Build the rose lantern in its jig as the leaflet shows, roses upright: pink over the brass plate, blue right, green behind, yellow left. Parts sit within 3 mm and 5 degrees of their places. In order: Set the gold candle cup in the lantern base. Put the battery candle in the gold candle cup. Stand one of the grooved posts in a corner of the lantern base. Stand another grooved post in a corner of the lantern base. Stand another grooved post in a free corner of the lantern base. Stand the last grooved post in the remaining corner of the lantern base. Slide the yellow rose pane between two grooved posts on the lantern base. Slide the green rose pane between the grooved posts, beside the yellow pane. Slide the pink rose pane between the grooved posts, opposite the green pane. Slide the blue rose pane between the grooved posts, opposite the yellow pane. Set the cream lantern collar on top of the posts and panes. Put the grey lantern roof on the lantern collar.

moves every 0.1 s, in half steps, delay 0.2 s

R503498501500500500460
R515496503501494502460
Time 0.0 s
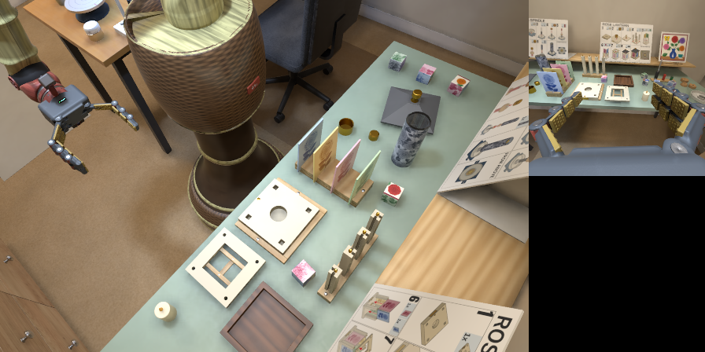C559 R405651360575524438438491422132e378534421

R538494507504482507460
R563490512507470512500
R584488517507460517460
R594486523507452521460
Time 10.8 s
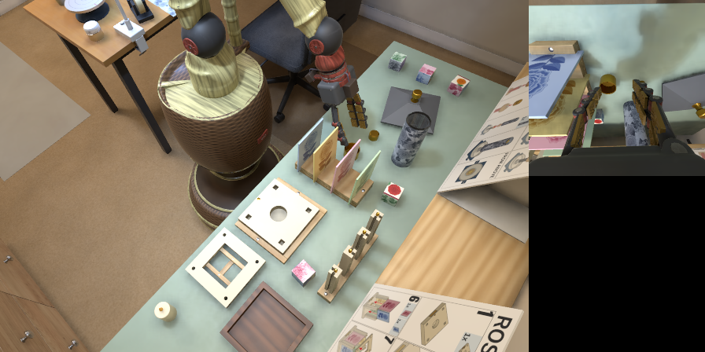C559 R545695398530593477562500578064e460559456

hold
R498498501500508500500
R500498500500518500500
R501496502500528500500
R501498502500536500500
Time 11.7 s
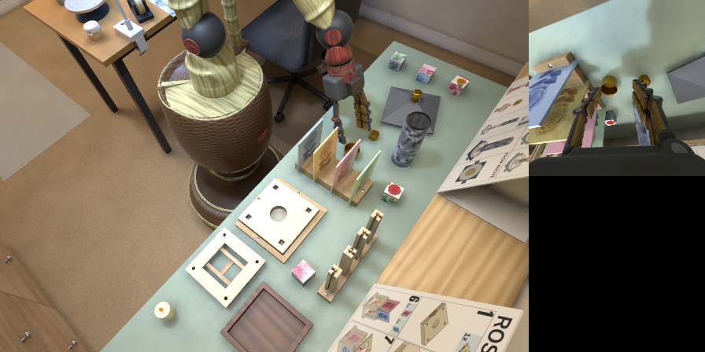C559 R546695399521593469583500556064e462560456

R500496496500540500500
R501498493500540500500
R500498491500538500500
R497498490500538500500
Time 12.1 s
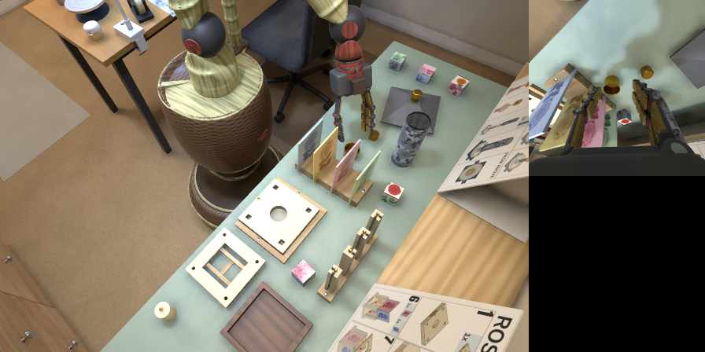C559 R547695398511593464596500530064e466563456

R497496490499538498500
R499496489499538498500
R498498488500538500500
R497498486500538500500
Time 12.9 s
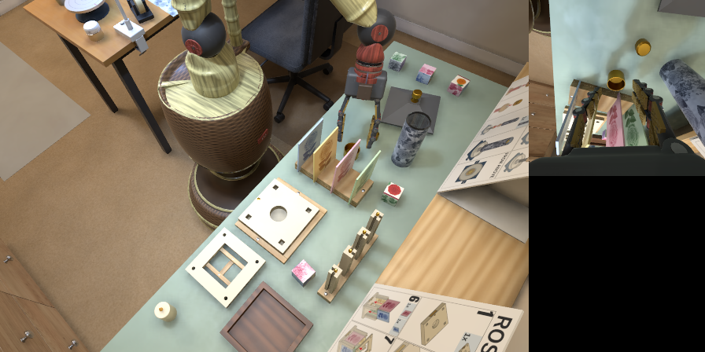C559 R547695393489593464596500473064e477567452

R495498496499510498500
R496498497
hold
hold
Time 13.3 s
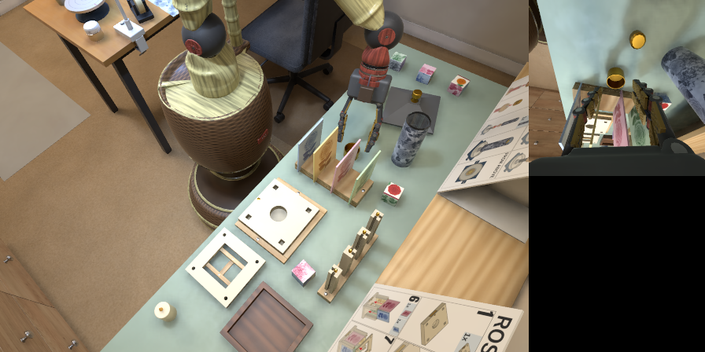C559 R547695391486593465592500461064e480568450

R496514497500500500489
R495528496
R495534496
R497528499
R496516502
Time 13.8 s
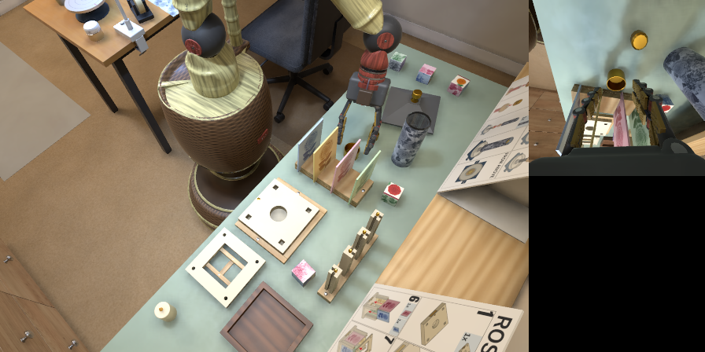C559 R546698391486593465592500461064e481569449

hold
R497496499
hold
hold
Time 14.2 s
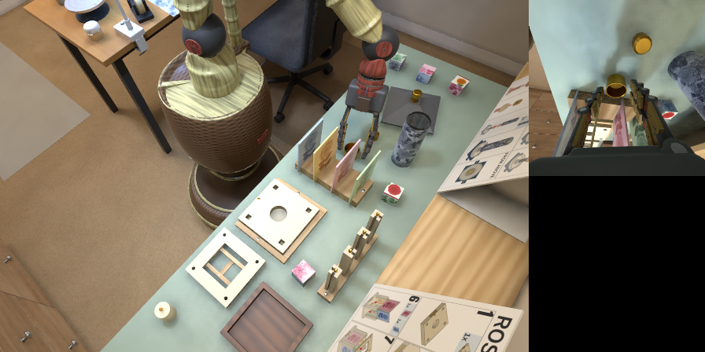C559 R546703391486593465592500461053e483571448

hold
R497496499500500500482
hold
hold
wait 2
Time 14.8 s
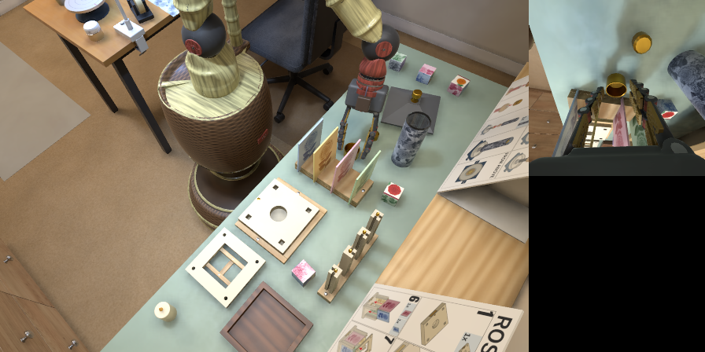C559 R546702391486593465592500461053e483571448

hold
hold
hold
hold
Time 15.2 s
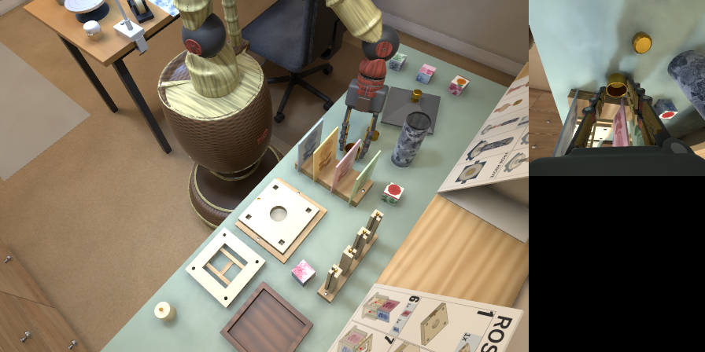C559 R546702391486593465592500461042e483571448

R498498501500500500490
R498484501
R497462499502498499500
R497432499502494499500
R495408498500490500500
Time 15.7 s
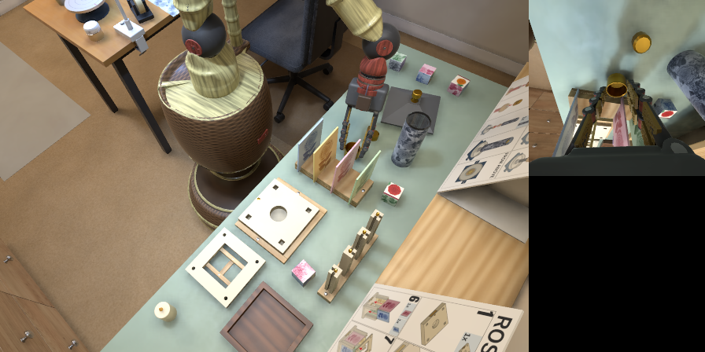C559 R546701391486592465592500462042e483570449

R496394497500488500500
R495390496501488502500
R494388494501488502500
R491388491500488500500
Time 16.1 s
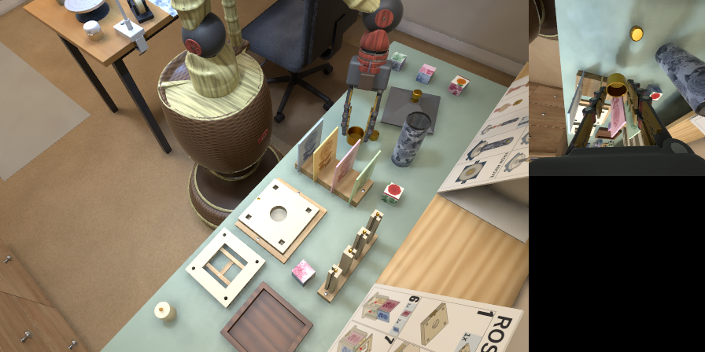C559 R546681390489593464595499469041e473564453

R487388489498486501500
R484390486498486501500
R477392483501486502500
R472394476501486502500
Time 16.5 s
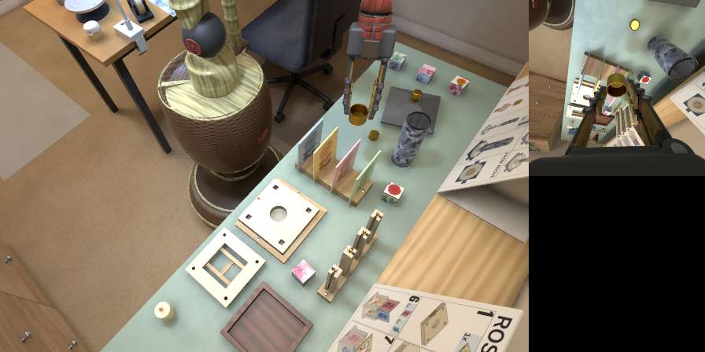C559 R544657389493593463598499479041e462559458

R464400470500486500500
R452408460498486501500
R442424449498486501500
R430448440498486501500
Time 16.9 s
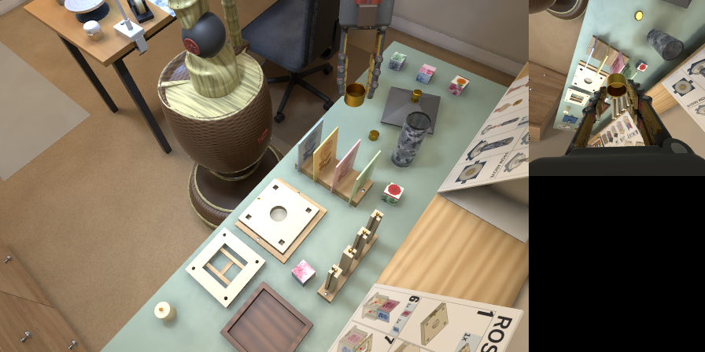C559 R538636383497593463600499490041e452555462

R422478433498484501500
R419508432498484501500
R421532436498486501500
R425552440498486501500
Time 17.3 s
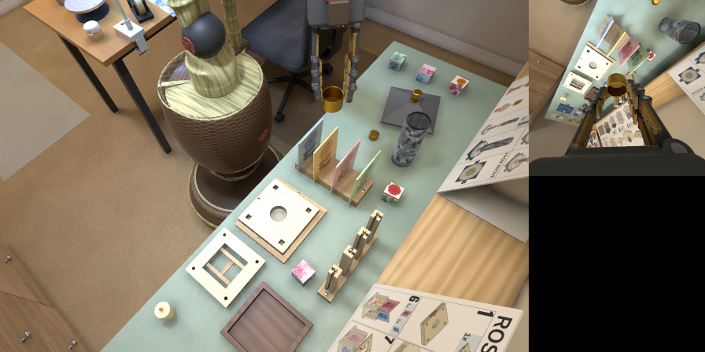C559 R523627370502593463600499502041e445554465

R433564445498484501500
R440574450498486501500
R445584457498486501500
R453590462498486501500
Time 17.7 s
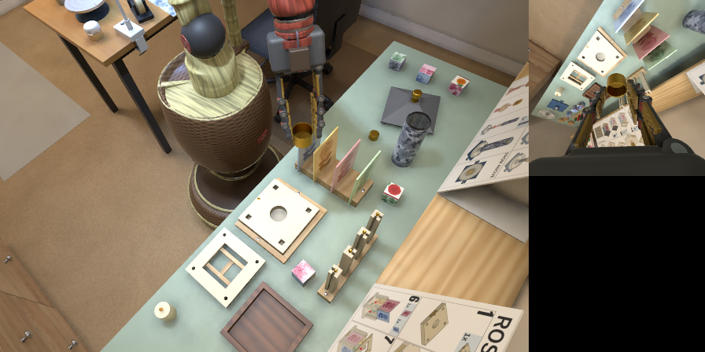C559 R508639357506593463599499514041e444555466

R458594468498486501500
R464598474498486501500
R470602477500486500500
R475606484500486500500
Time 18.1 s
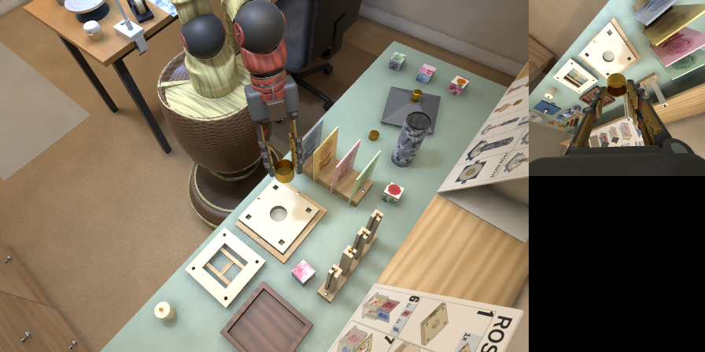C559 R498662347510593464597499526041e447557459

R484606491498488501500
R489602497498488501500
R496586500500490500500
R499566503499494498500
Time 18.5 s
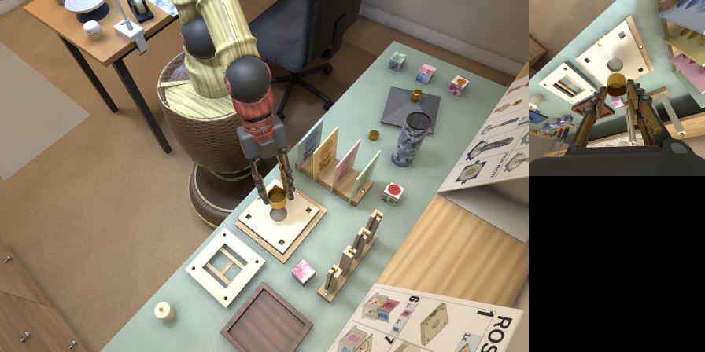C559 R494682344513593465594500534041e450560451

R500540504
R498514505500498500500
hold
hold
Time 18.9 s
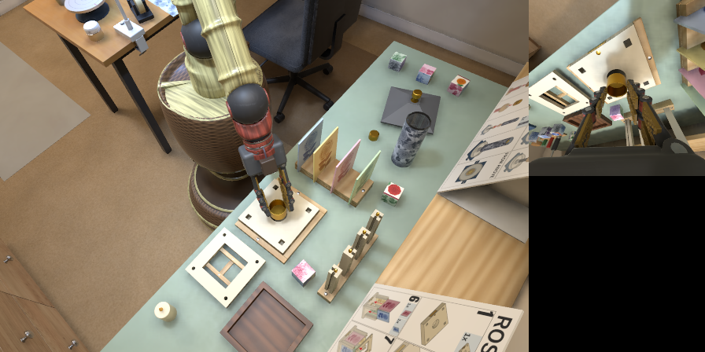C559 R494694344515592465593499538041e453563443

hold
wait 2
R502498504
hold
R499496503
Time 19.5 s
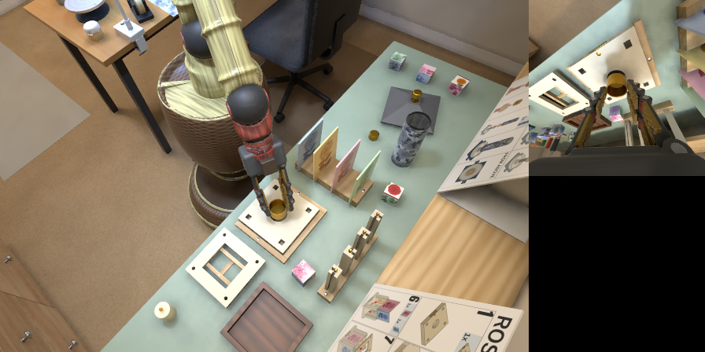C559 R494694344515593466592499538041e453563443

hold
hold
hold
R498500501
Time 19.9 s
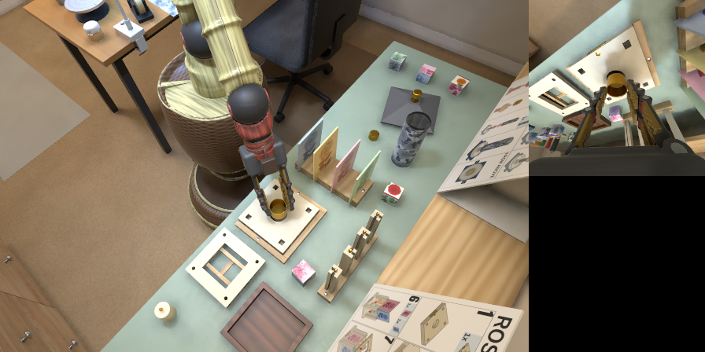C559 R494694344515593466592499538041e453563443

R498504501
R498506501
R499508503
R499508503
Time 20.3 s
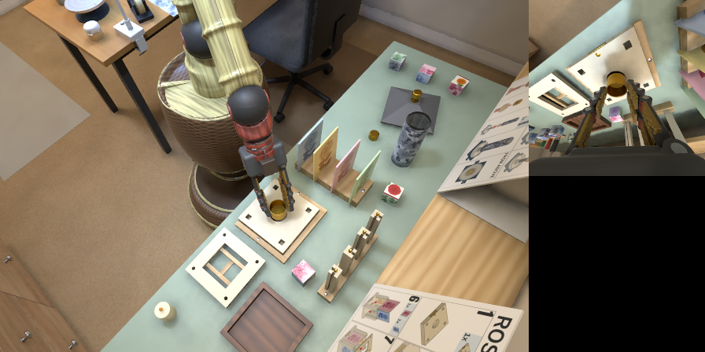C559 R494695344515593466592499538041e453563442

R499508503
R498506501
R498508501
R501508502
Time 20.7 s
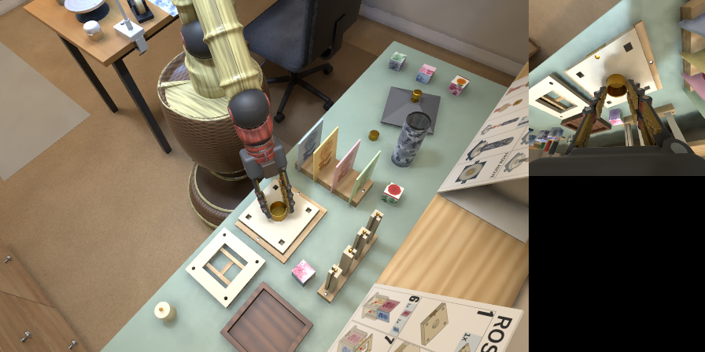C559 R494698344515593466592499538041e454564440

R501508502
R499508503
R497506504
hold
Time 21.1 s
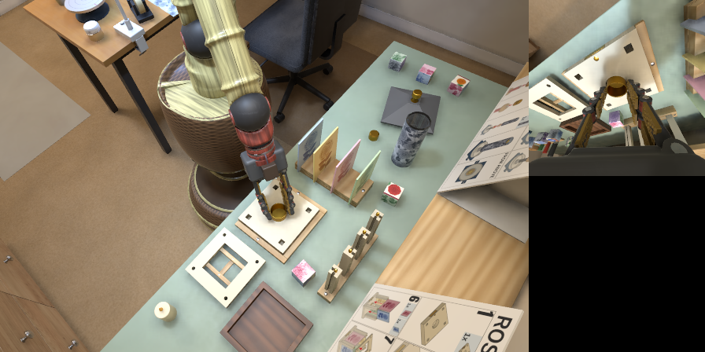C559 R494700344515593465592499538041e454565439

R499502503
hold
hold
R498496501
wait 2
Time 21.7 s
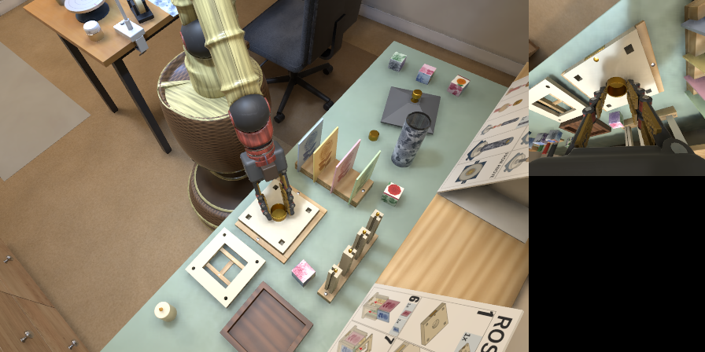C559 R494701344515593466592499538041e454565439

R499498503
R499498503499500498511
hold
R499498503500500500500
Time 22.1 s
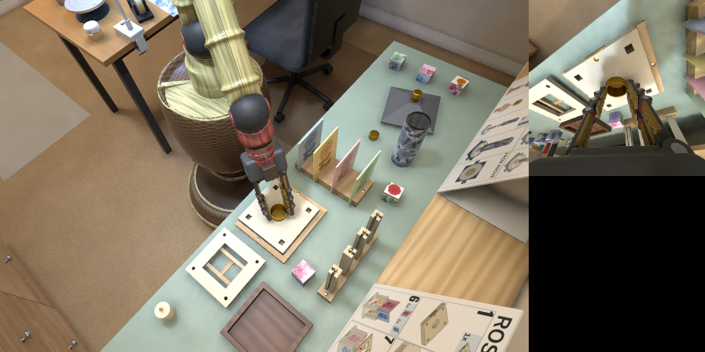C559 R494701344515593465592499538041e454565439

hold
hold
hold
hold
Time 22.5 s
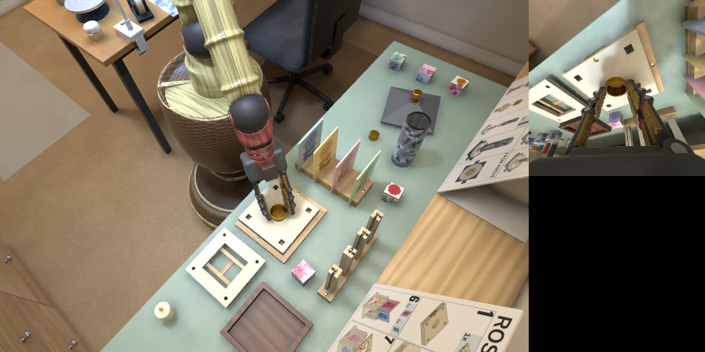C559 R494701344515593466592499538052e454565439

hold
R491480496498500501505
R478464484
R455462463497502499500
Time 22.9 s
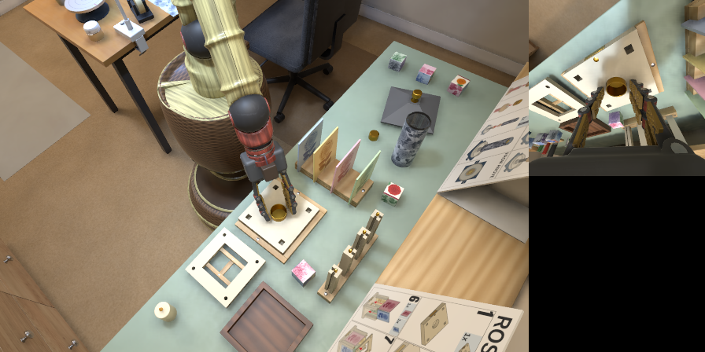C559 R493700344515593465592499538056e454565439

R434470444497504499500
R422476433497504499500
R416478431496504500500
R415480429496504500500
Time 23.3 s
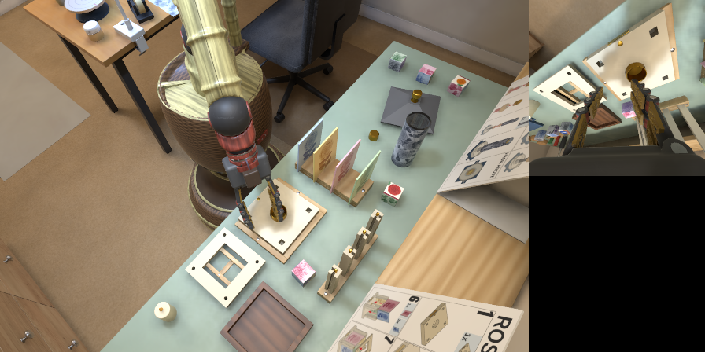C559 R483694335515592464593499537058e451564439

R416482431496504500500
R418484430494504501500
R419486432494504501500
R418484430494504501500
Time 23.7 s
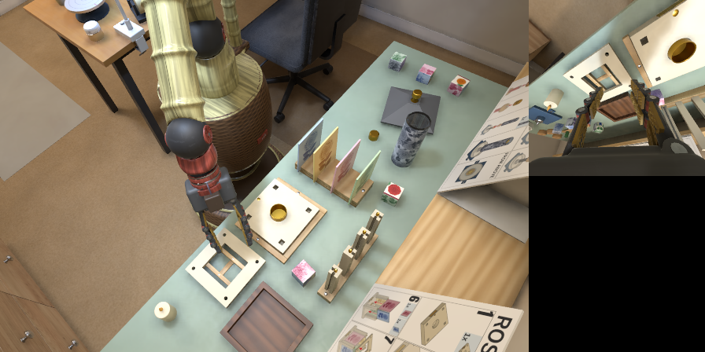C559 R463690317515591461594499534058e446567429

R416486431496504500500
R416486431496504500500
R417488433494504501500
R420490434494504501500
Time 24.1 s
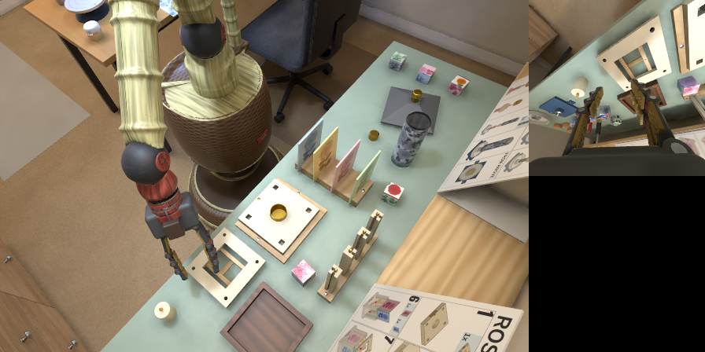C559 R448688303515590459595499532058e441570422

R427492439496504500500
R444498455
R465504473496502500500
R483502489
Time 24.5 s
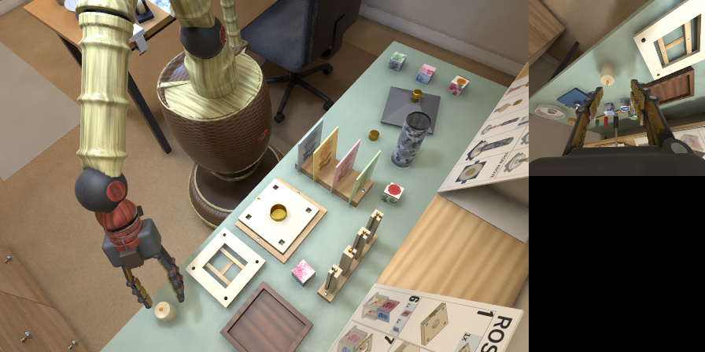C559 R431687288514589456595500530058e435575412

hold
hold
hold
R502512504500500500488
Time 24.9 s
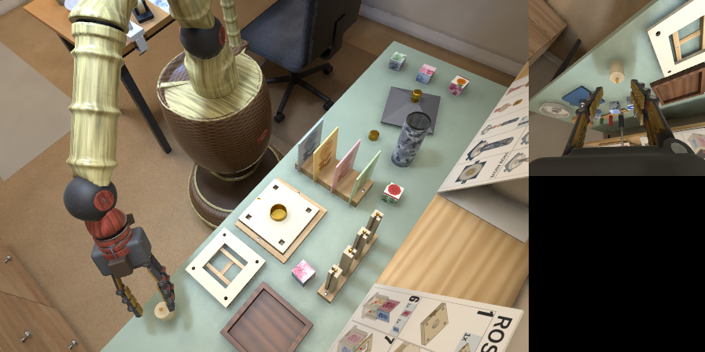C559 R428688286514588454595500530058e433577409

R502526504
R501534502
R501532502
R502530504500500500500
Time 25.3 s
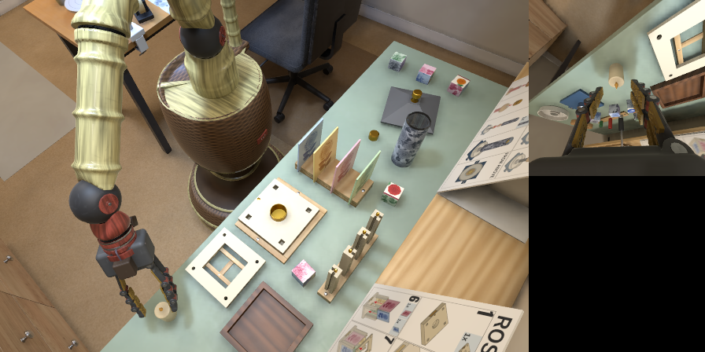C559 R428692286514588455595500530057e433578407

R500524504
R499512503
hold
hold
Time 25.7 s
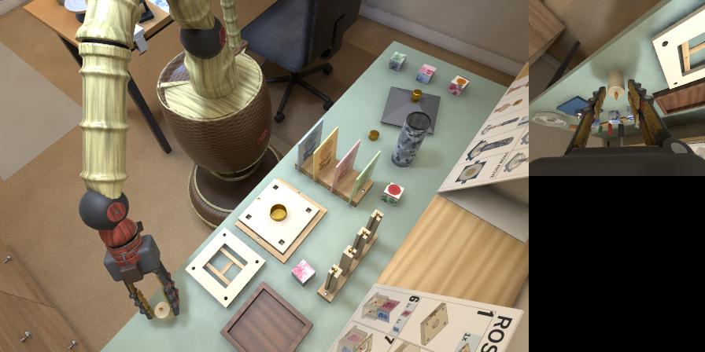C559 R429699286514588455595500530046e432581405

hold
hold
hold
R499496503500500500482
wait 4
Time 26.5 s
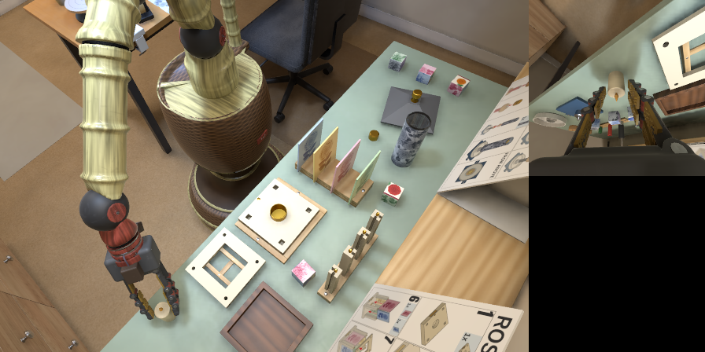C559 R428699286514588455595500530046e432581405

hold
hold
hold
hold
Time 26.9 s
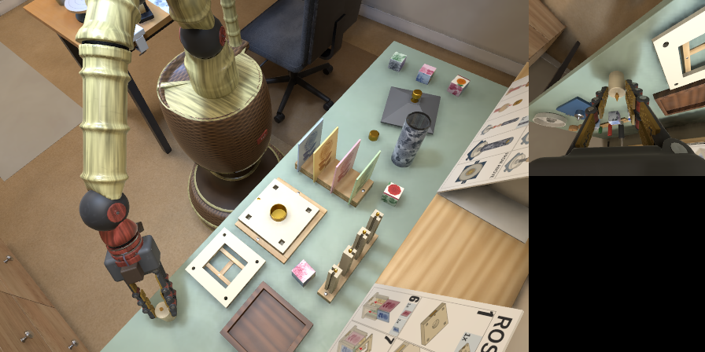C559 R428699286514588455595500530035e432581405

R499496503500500500490
R503484505
R510464511
R528454528
R555458552500498500500
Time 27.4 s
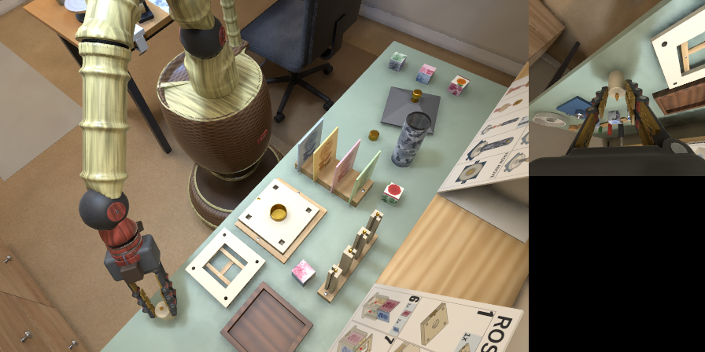C559 R429697286514588455596500530034e433581405

R572468568500496500500
R580474573
R580480573502496499500
R580486575502496499500
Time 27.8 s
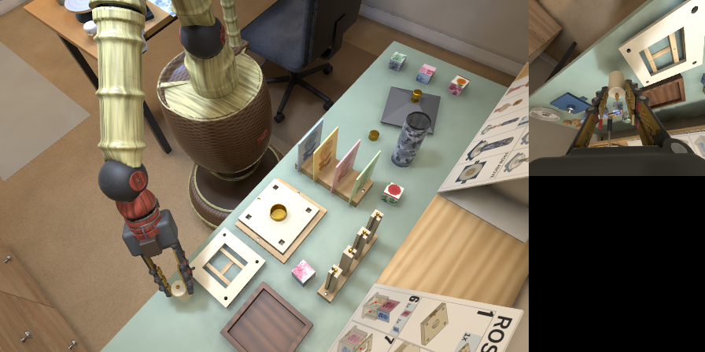C559 R441690298514588455595501531034e438573416

R580488575
R580488575502496499500
R580488575
R581490577502496499500
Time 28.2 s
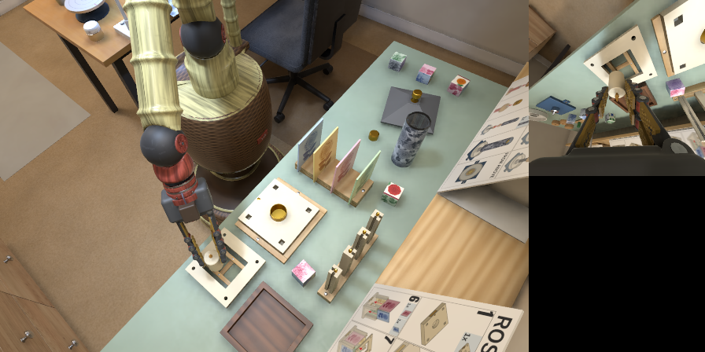C559 R459687313515588455595501533034e444567429

R583492576500496500500
R583492576502496499500
R581494572502496499500
R579496572
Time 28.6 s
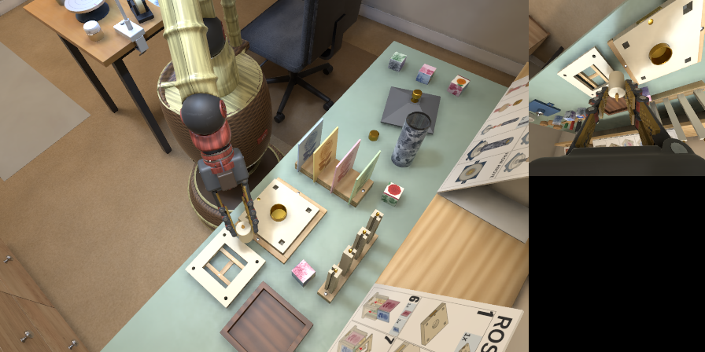C559 R476686330515588455594501535034e448563442

R564500561501496497500
R545504542
R524508524
hold
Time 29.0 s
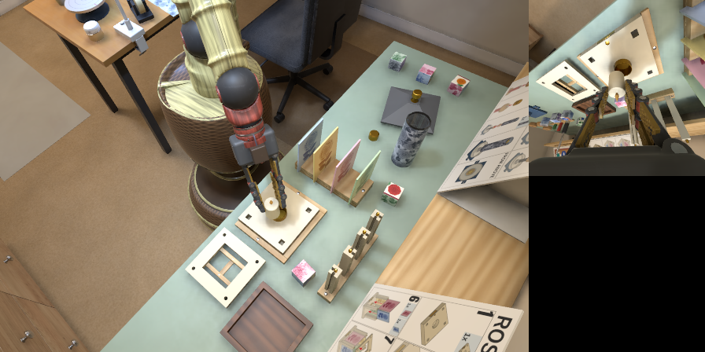C559 R492686344517588456593501537034e449561451

R501498502
hold
hold
R500500500
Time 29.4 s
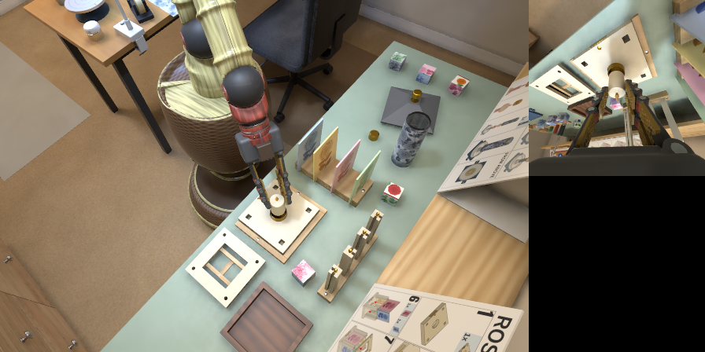C559 R493687345517588456593500537034e450561451

R500506500
R500514500
R499518503
R499524503
R497526504
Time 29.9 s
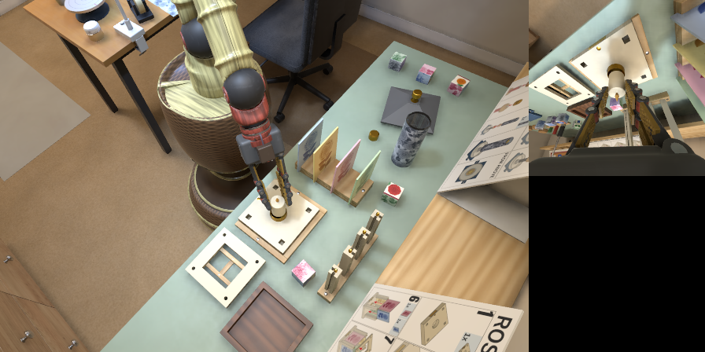C559 R494689345517588456593500537034e450561450

R498524501
R498518501
R498508501
hold
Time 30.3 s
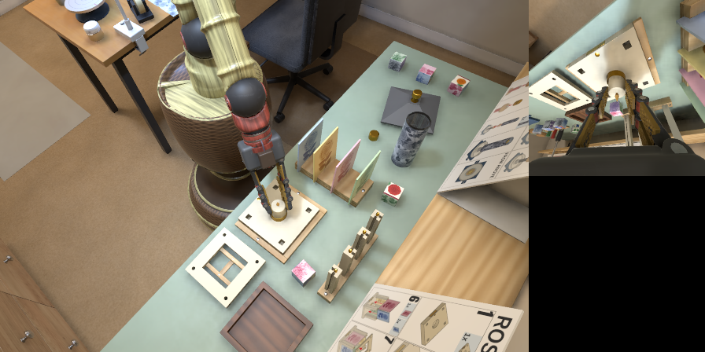C559 R494695345517588456593500537034e452563446

hold
hold
R499498503
R499498503500500500512
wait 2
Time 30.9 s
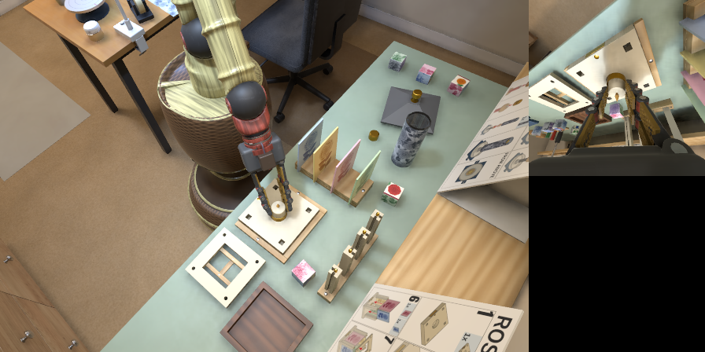C559 R494696345517588456593500537034e452563445

hold
hold
hold
hold
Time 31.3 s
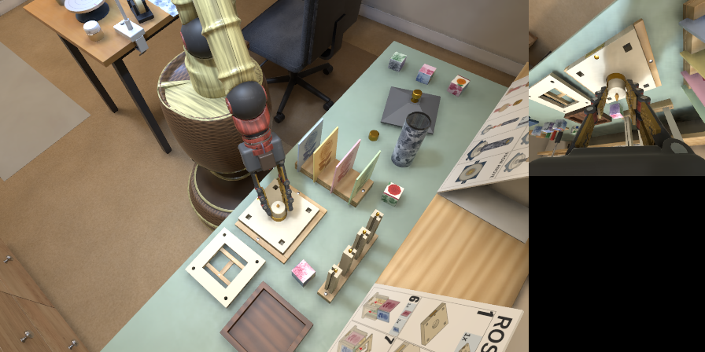C559 R494696345517588456593500537041e452563445

hold
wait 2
R500472500500498500500
R506446499500496500500
R528426490500490500500
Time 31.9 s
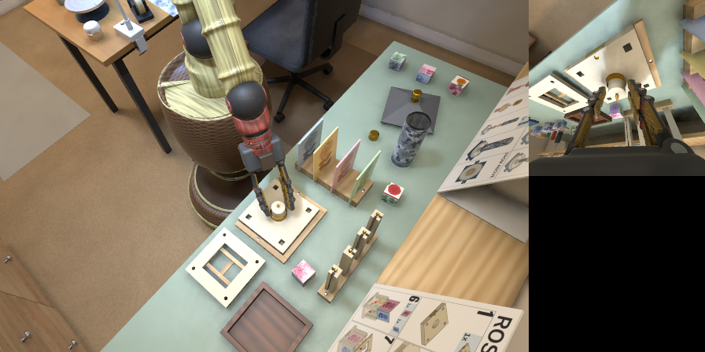C559 R494696345517588457593500537046e452563445

R555424480500482500500
R577430471500476500500
R587440468500474500500
R592446465500474500500
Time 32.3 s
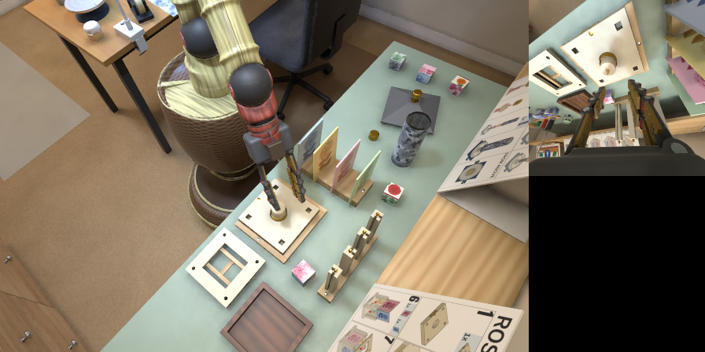C559 R502681342521588458589501546046e451561449

R594448464499474498500
R595452466501474497500
R595456466501474497500
R595462466499476498500
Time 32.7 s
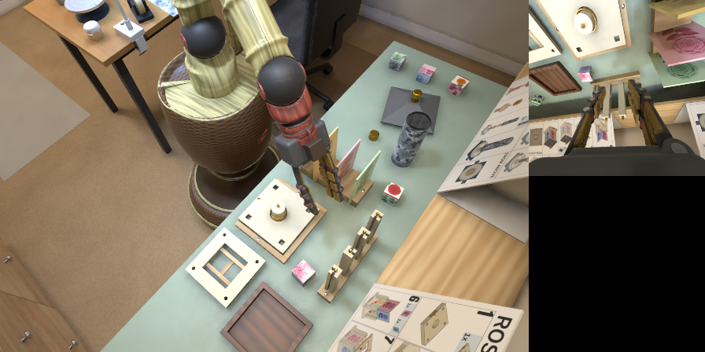C559 R522670335528589463578501562046e456561442

R589466467499478498500
R567480476499484498500
R544494486498490496500
R520500494
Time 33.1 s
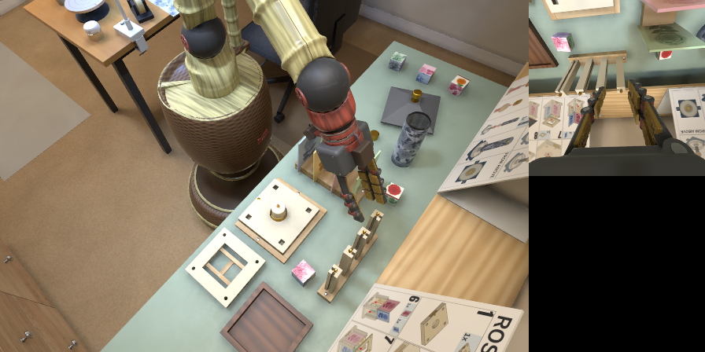C559 R542663327534589469567500575046e465564432

hold
hold
hold
R499508503500500500483
